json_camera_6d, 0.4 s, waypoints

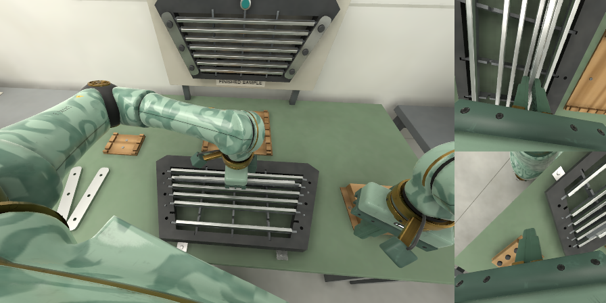R 270 159 372, -1 61 79, -85 -43 32, 0. L 23 77 509, 1 54 84, 7 -84 53, 8. Base. Head 23 53. Camera 545, 0 -61 -80
{"right": {"position": [0.270, 0.159, 0.372], "rotation": [-0.534, 0.668, -0.519, -0.846, -0.428, 0.319], "gripper": 0.000}, "left": {"position": [0.023, 0.077, 0.509], "rotation": [-0.997, -0.051, 0.049, 0.070, -0.842, 0.535], "gripper": 0.008}, "base": [0.000, 0.000, 0.000], "head": [0.408, 0.920]}

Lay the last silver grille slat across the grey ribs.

{"right": {"position": [0.270, 0.159, 0.372], "rotation": [-0.534, 0.668, -0.518, -0.846, -0.428, 0.319], "gripper": 0.000}, "left": {"position": [0.018, 0.145, 0.471], "rotation": [-0.998, -0.053, 0.046, 0.070, -0.797, 0.600], "gripper": 0.000}, "base": [0.000, 0.000, 0.000], "head": [0.407, 0.919]}
